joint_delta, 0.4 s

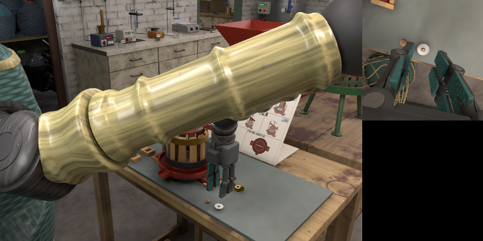R joints 140 56 21 130 -82 -56 67, 544 -333 95, -1 1 -100, -20 -98 -1, 35. Torso joints 632. Base. Camera -211 -692 652, 77 50 -39, 54 -84 0

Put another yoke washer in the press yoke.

R494500495502483511509500 B500500500
